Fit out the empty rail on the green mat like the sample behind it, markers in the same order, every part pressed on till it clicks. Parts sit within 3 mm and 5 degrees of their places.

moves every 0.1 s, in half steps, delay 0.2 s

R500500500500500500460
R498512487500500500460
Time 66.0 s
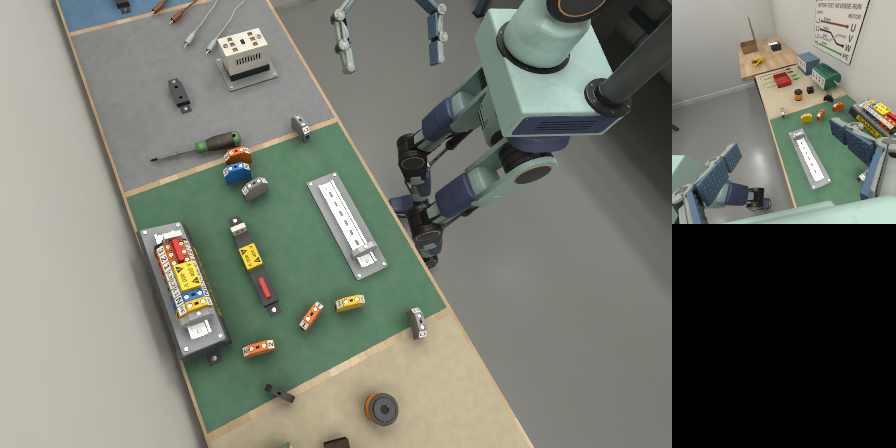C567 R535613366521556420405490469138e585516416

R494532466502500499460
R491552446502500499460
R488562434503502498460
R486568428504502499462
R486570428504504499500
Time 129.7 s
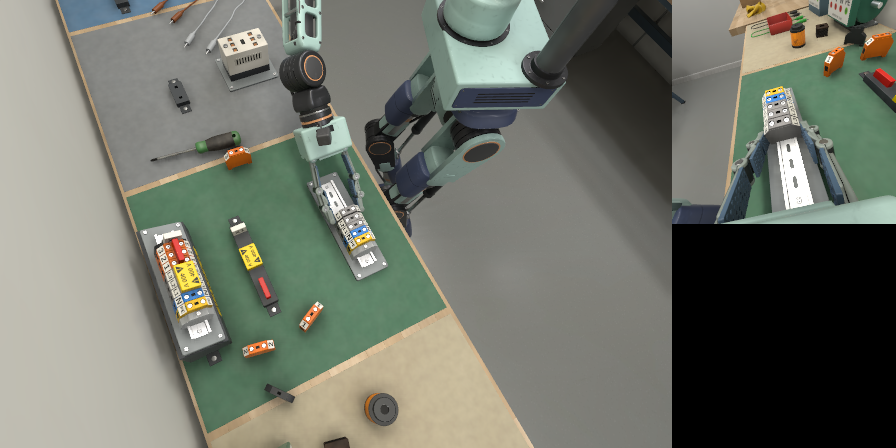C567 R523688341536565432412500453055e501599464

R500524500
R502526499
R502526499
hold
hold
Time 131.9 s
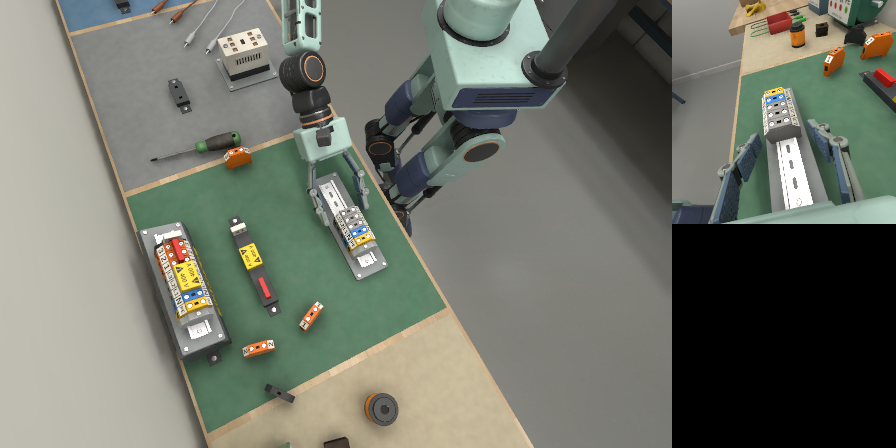C567 R522685341535565433412500453080e501596465

R475418483500486500500e501482497
R464442449500480500500e479510457
R461472418500478500500e461530415
R460494402500478500500e459540393
R460500402500480500500e466540386
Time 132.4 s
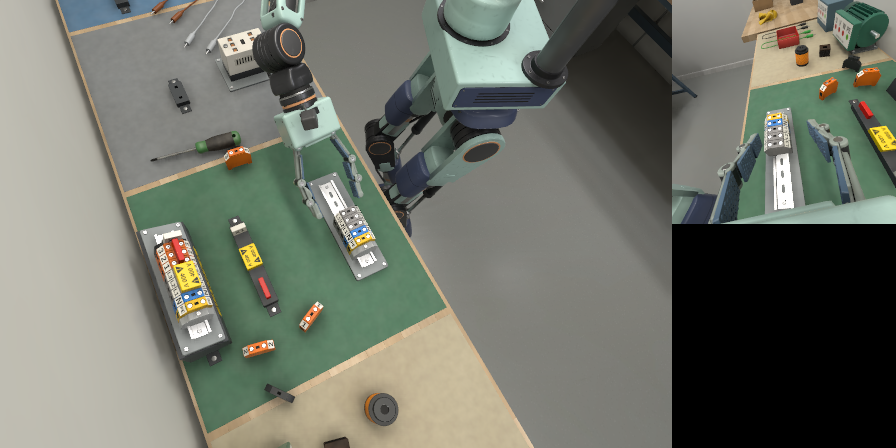C567 R513669330545566440420500440080e498594457

R458502403500480500500
R458504403501478502500
R458504403499480503500
R460508406499482503500e509530368
R465526420499484503500e518540371
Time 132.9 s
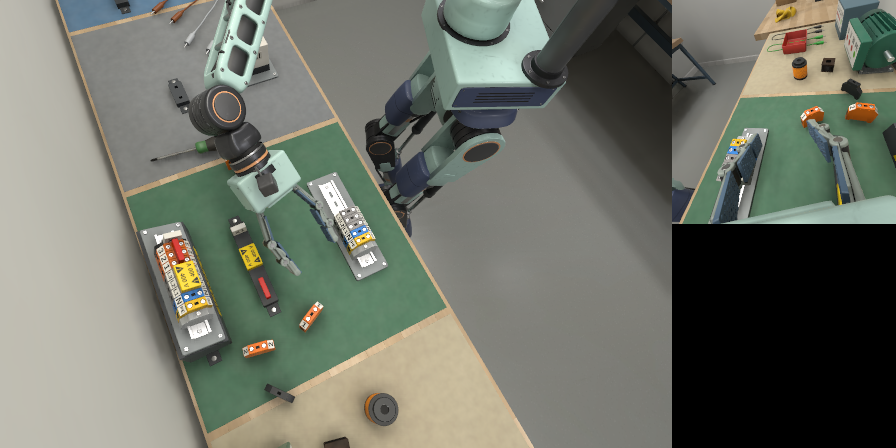C567 R503669306556566450433501426080e492603421

R473548436499486503500e527542384
R483548463499492503500e523534430
R492534488
R496518501499500503500
hold
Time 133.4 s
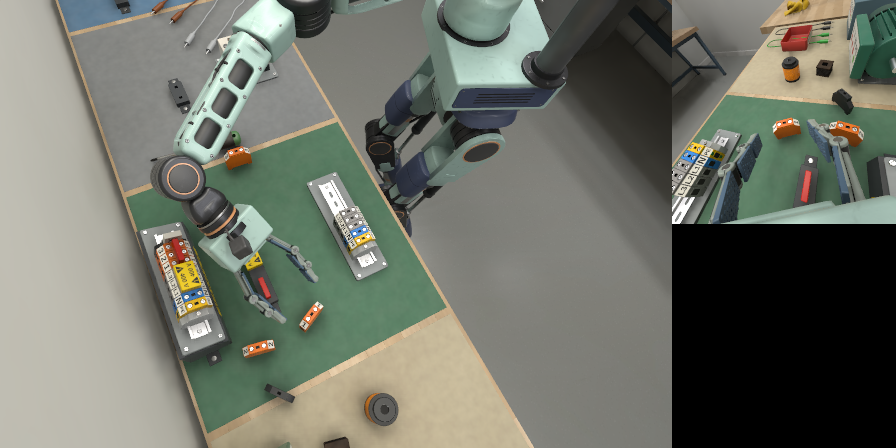C567 R498677292561566457442500418080e497612397

hold
hold
hold
hold
R509516492
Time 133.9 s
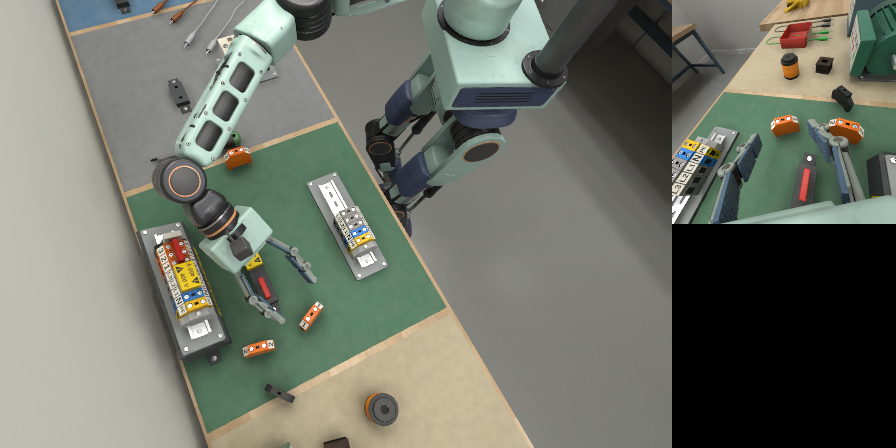C567 R498678292561567457442500418080e497612397

R519534485e506524494
R526548481500502500500
R526548481
R520536487
R512524492
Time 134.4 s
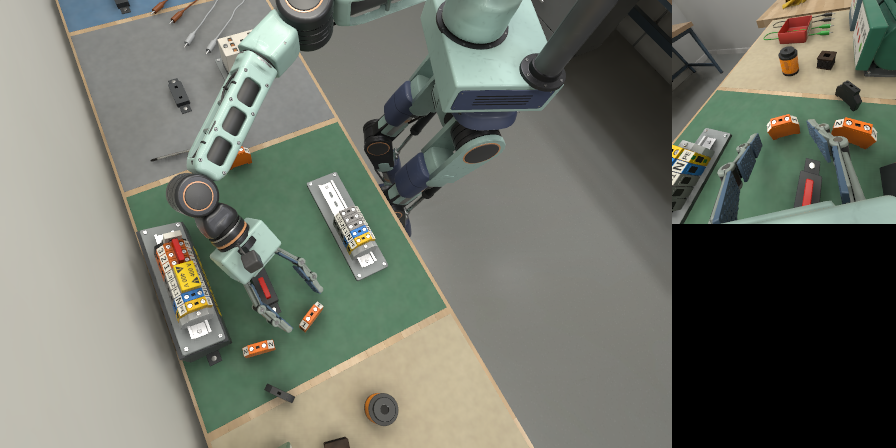C567 R502687288561566456442500419080e499618394

R505510497
R502502499
hold
R500500500500500500463
R500500500
hold
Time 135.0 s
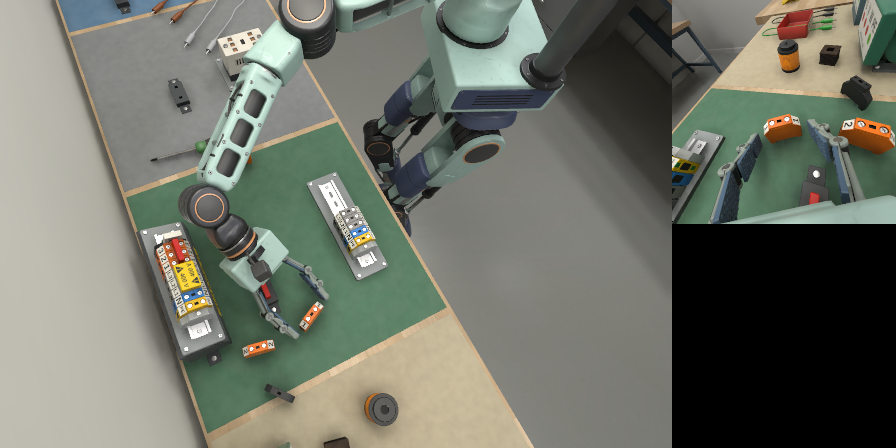C567 R504690287561567456442500419080e500619393

hold
hold
hold
hold
hold
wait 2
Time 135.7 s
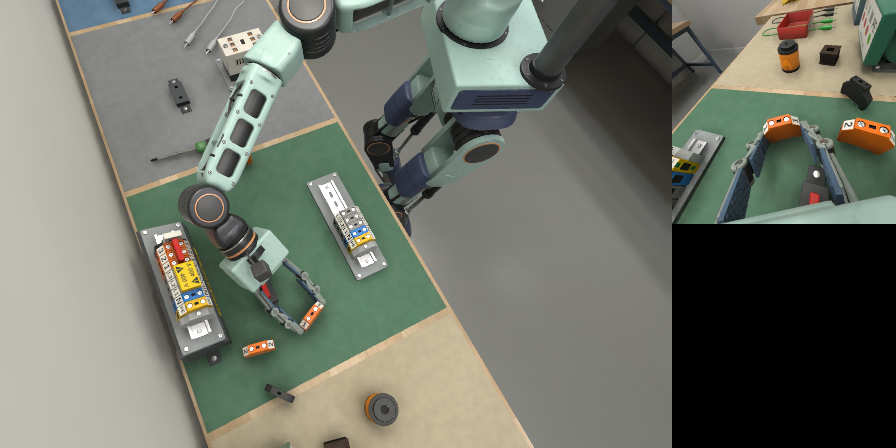C567 R504690287561567456442500419055e500619393

hold
hold
R500470500
R499440503500502500500
R501416516500508500500e476450554
R507416533500512500500e470446579
